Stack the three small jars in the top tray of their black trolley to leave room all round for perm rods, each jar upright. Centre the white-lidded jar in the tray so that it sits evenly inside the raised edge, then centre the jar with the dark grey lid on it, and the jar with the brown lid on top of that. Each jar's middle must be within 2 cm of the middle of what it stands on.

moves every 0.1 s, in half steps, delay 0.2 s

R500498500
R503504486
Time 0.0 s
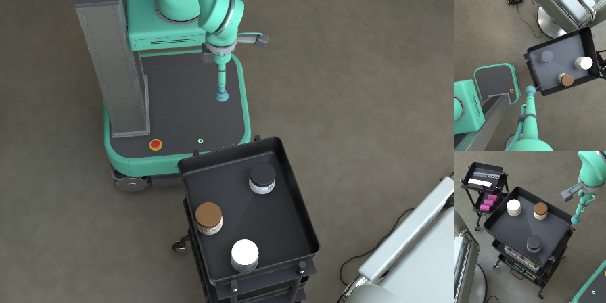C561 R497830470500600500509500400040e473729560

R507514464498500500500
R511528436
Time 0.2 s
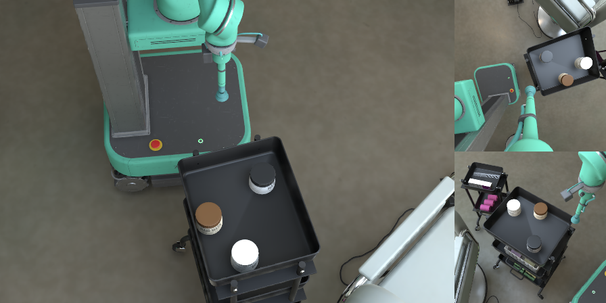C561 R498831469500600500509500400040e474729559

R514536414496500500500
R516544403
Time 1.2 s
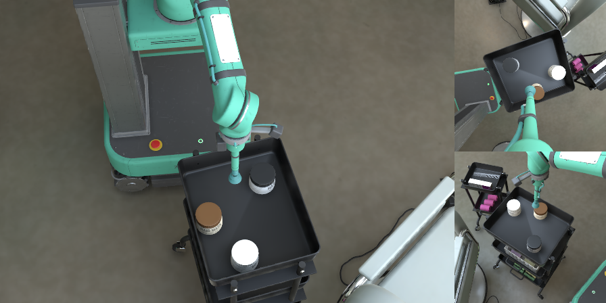C561 R506855418501600496508496400040e484756513

R513546424494500500500
R511544428
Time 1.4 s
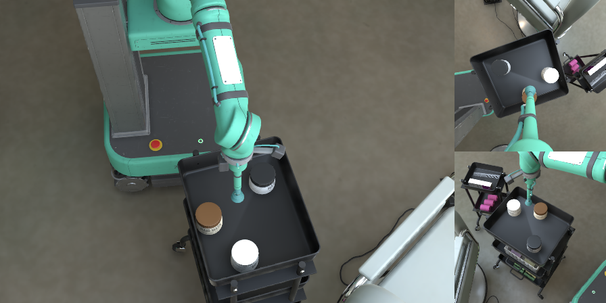C561 R507861409501600495508495400040e485765505

R511544438494500500500
R508546446
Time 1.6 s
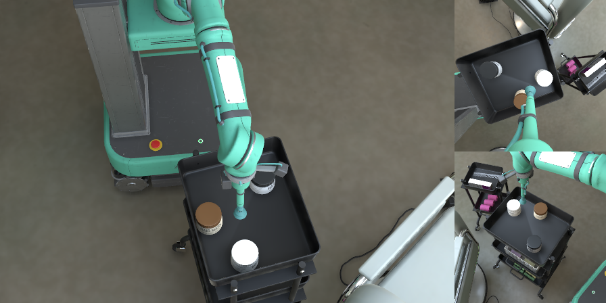C561 R508864403501600494508494401040e486770501

R508542452496500498460
R505540464
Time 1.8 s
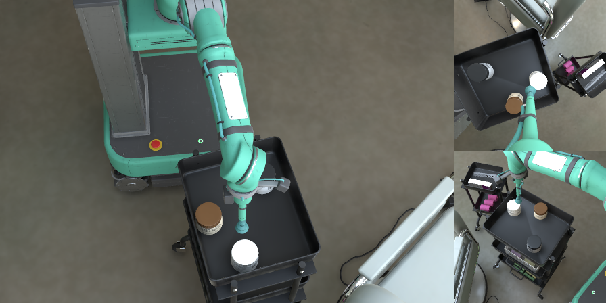C561 R509870396501600493508493401040e487779496

R503534478496500500500
R502518490
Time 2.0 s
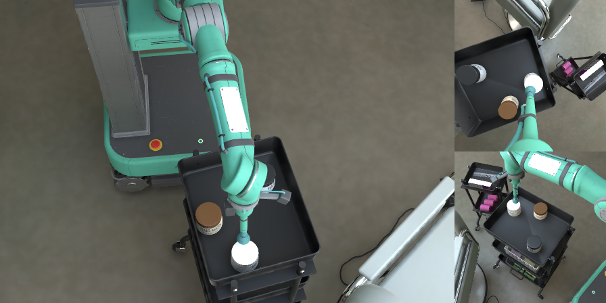C561 R510875391502600493508493401040e488789491

hold
hold
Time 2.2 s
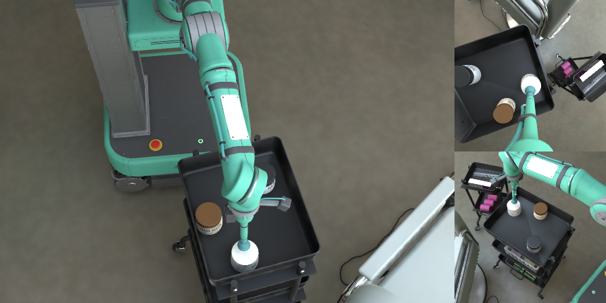C561 R510879389502600492508492401000e488794489

hold
hold
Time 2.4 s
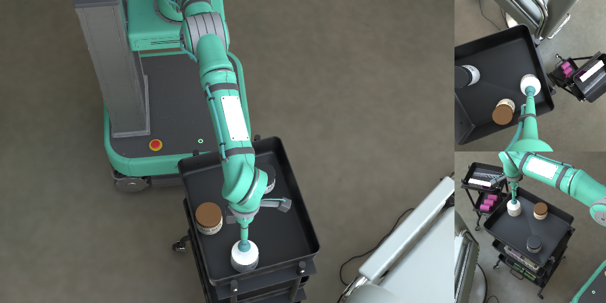C561 R510879389502600492508491401000e488795489

hold
hold
hold
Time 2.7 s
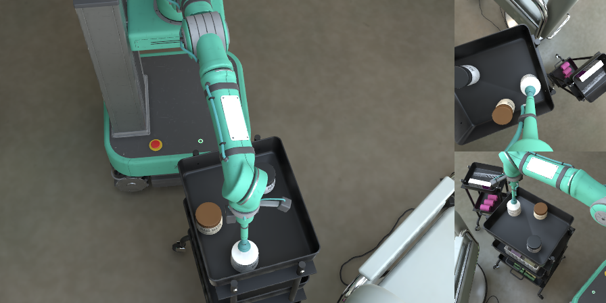C561 R510879389502600491508491401000e488794489

R500496504
hold
hold
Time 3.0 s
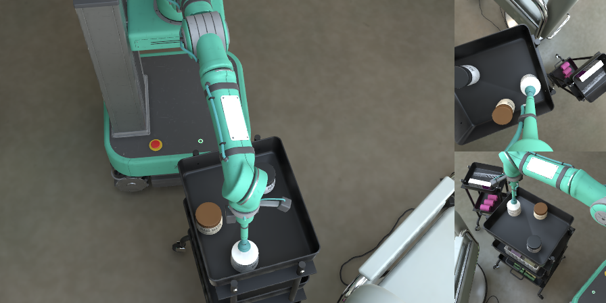C561 R510879389502600491508491401000e488794489

hold
R502516502
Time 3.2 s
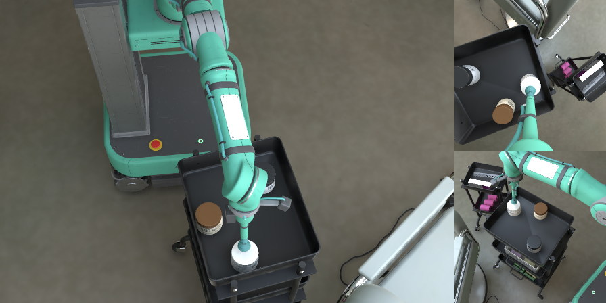C561 R510879389502600491508491401000e488794490

R502534502
R502536502
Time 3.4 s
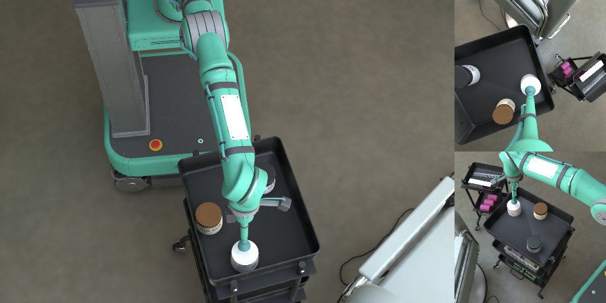C561 R510879389502600491508491401000e488794490

R500524502
R500514502
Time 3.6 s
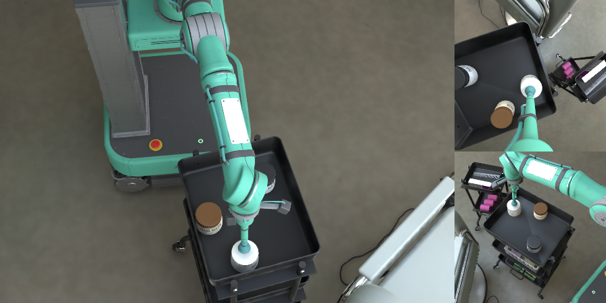C561 R510884389502600492508491401000e488795489

hold
R500488502
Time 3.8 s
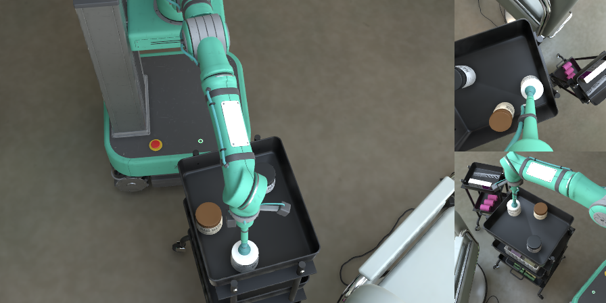C561 R510886389502600491508491401000e488796489

R500474502
R500462502
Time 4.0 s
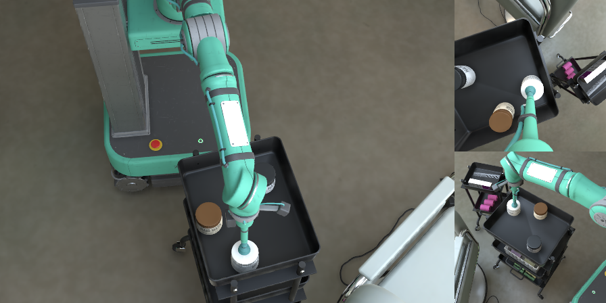C561 R510886390502600492508491401000e488796489

R500464504
R500476504
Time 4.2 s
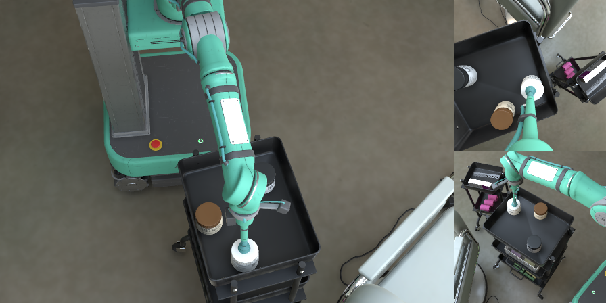C561 R510883390502600491508491401000e488795489

hold
hold
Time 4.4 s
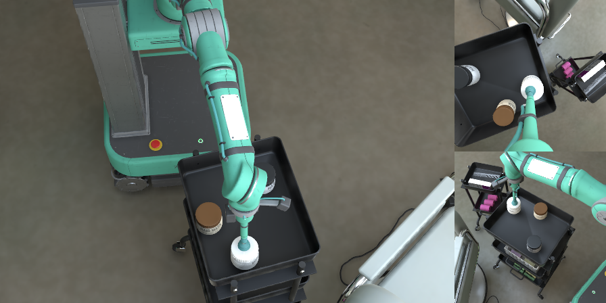C561 R510880390502600491508491401000e488793490

hold
R503498522504500500500
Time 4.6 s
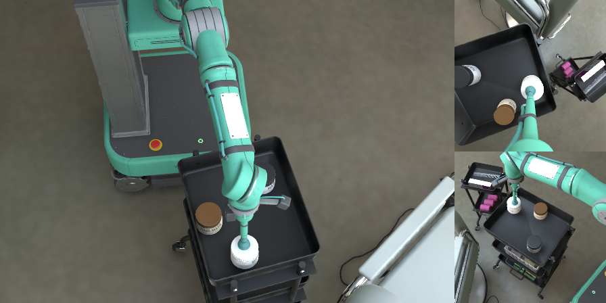C561 R510880390502600491508491401000e488792490

R504500546506500500500
R505498564506500502500
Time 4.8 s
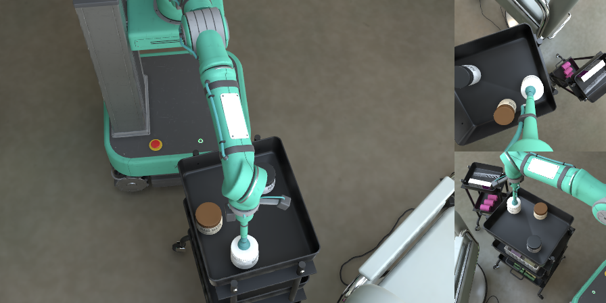C561 R510880391502600492508492401000e488792490

R505500576506500502500
R507504582506500502500
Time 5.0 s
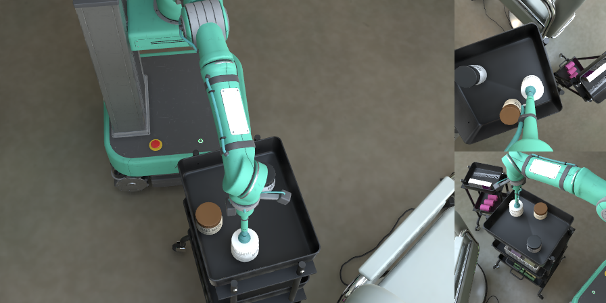C561 R511881399501600495508495400000e488783494

R506508588508500502500
R507512580508500500500
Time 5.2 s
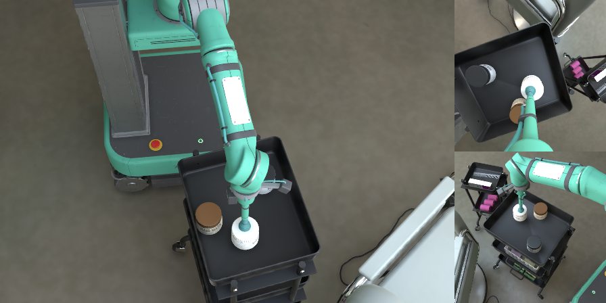C561 R511881408500600497508497400000e489775499

R506514560
R505516536
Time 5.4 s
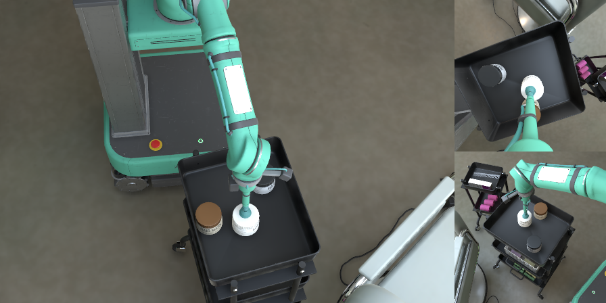C561 R512882416500600499508499400000e489772502

R501516516
R500516502500500500530
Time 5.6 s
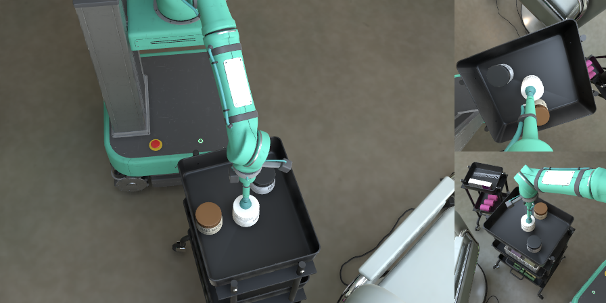C561 R512884421500600500508500400000e489768505

R502508498
R502502500
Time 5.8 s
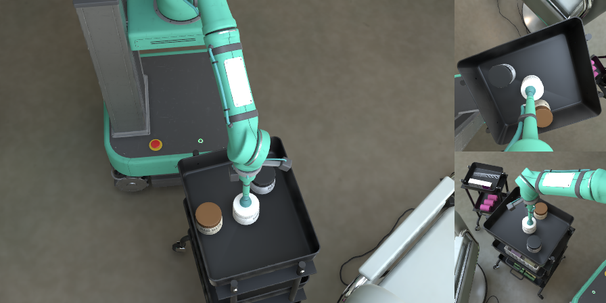C561 R512886422500600500508500400000e489768506

hold
hold
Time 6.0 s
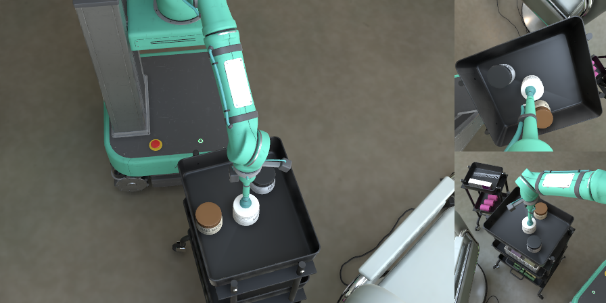C561 R512887422500600500508500400040e489768506

hold
R500498500
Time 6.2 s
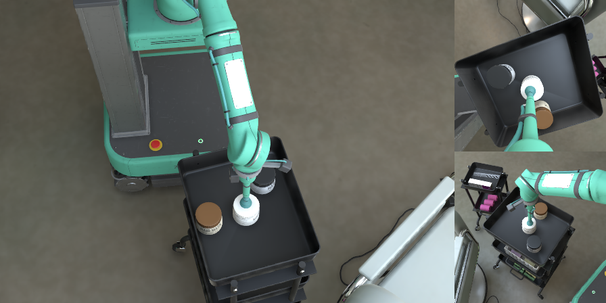C561 R512887422500600500508500400040e489768506

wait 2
R502480506
R507462516
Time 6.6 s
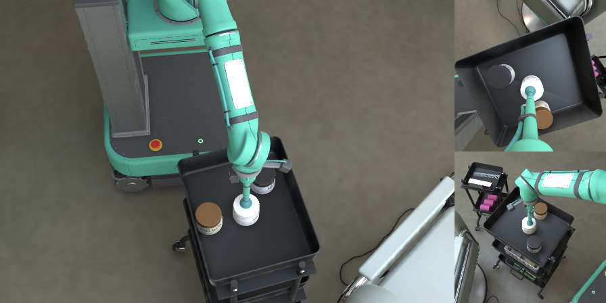C561 R512887422500600500508500400040e489768506

R524452541
R537456568
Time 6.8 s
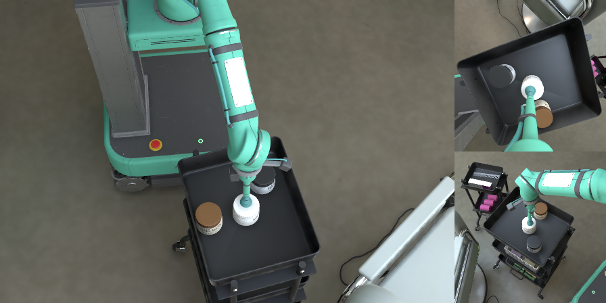C561 R513883423501600499508499400040e489765508

R543468580
R543484578502500502460
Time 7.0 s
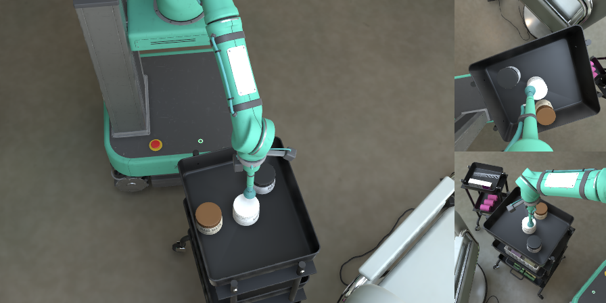C561 R517878430501600499508499400040e490759513

R534500559
R520510537
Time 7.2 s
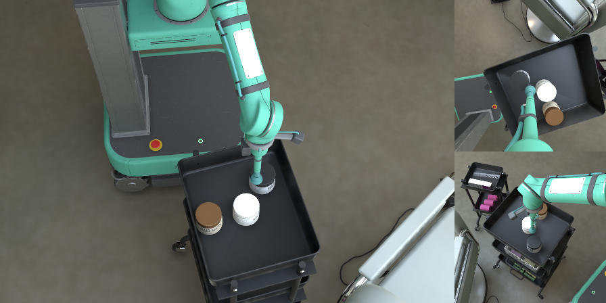C561 R521877437500600499508499400040e491756517

R507508518
hold
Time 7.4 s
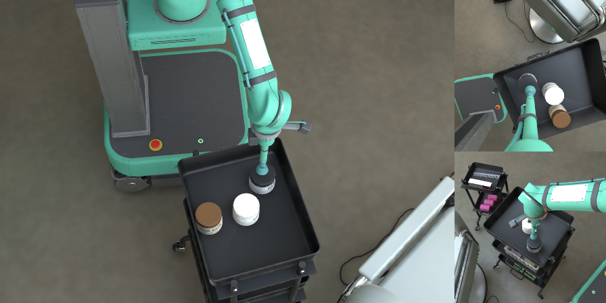C561 R524878444499600500508500400000e493754521

hold
hold
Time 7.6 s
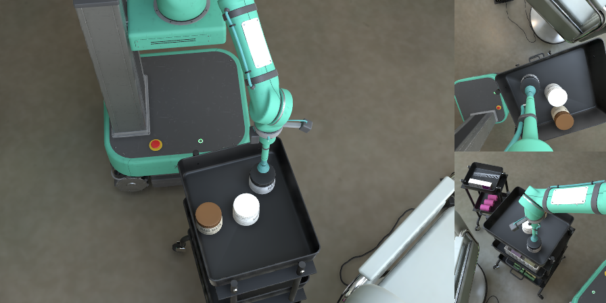C561 R525878444500600500508500400000e493753521

R502520500
R502538502
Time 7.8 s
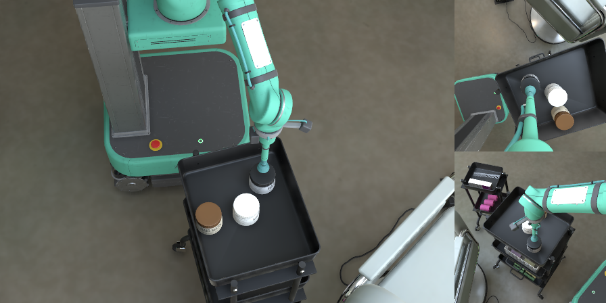C561 R524878444500600500508500400000e493754521

R500540502
R500526502
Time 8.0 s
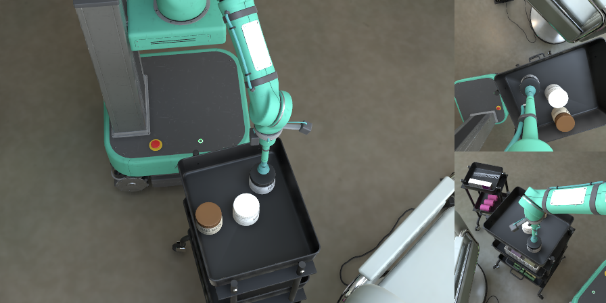C561 R525882444500600500508500400000e493754521

R500514502
hold
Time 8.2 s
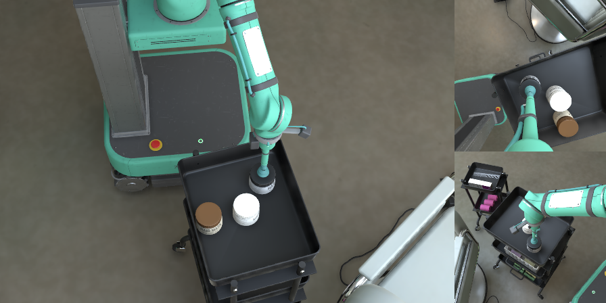C561 R525886444499600500508500400000e494756519

R500484500
R500462500
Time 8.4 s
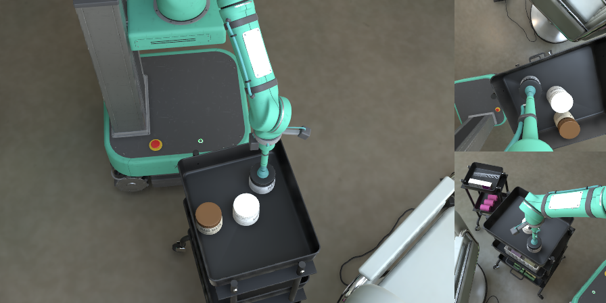C561 R525887444500600500508500400000e494757518

R502432498
R500416500
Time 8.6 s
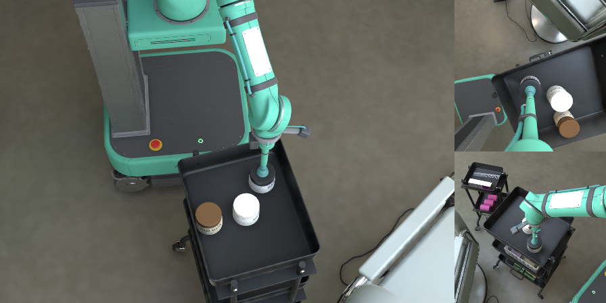C561 R525883444500600500508500400000e493755520

R500424500
R500446500
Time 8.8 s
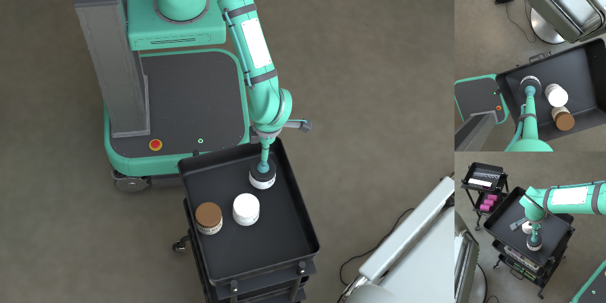C561 R524873444500600500508500400000e492752523

R502472498
hold
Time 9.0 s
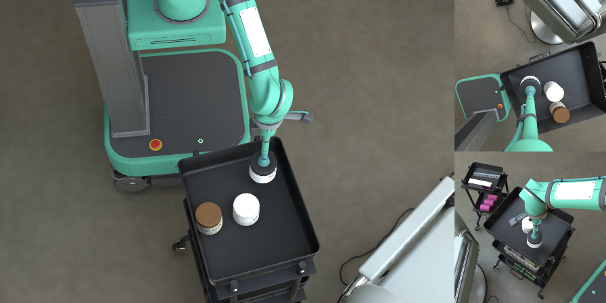C561 R524867445500600500508500400000e491750525

hold
hold
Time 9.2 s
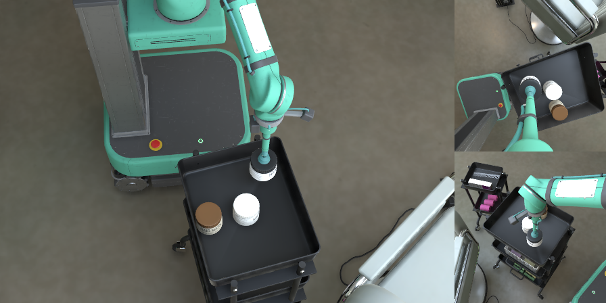C561 R524866444500600500508500400000e491750525

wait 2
R500500498
R502502498
R502500498
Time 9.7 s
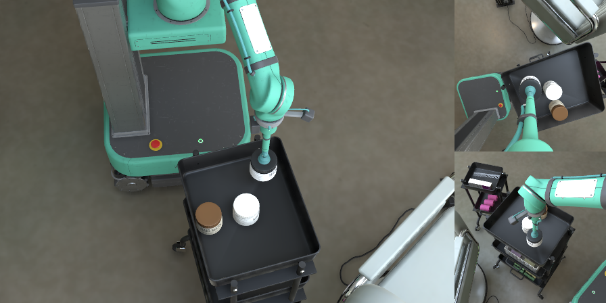C561 R524866444500600500508500400000e491750525

hold
hold
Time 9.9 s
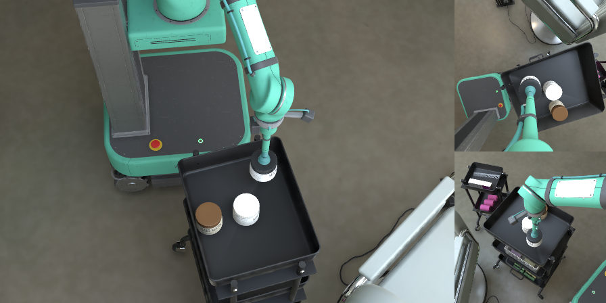C561 R525867444500600500508500400000e492750525

hold
R493498482
R481498463
R470500441
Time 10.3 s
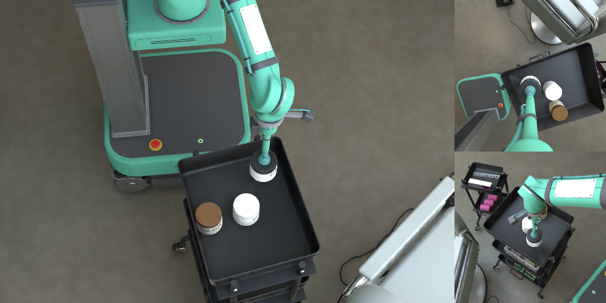C561 R525867444500600500508500400000e491750525

R465500426
R465502426
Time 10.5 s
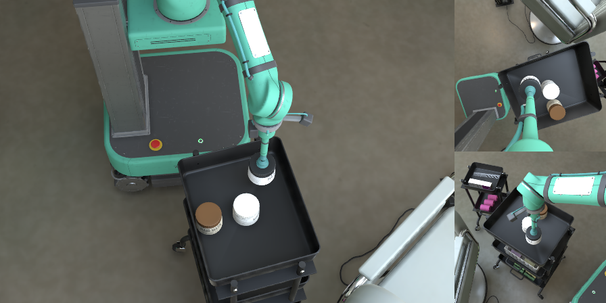C561 R523866440500600500508500400000e491751522

R467504435
R476510451
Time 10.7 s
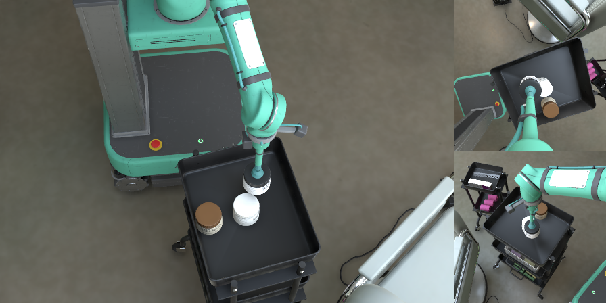C561 R519867432500600501508501400000e490756516

R487512469
R495514486
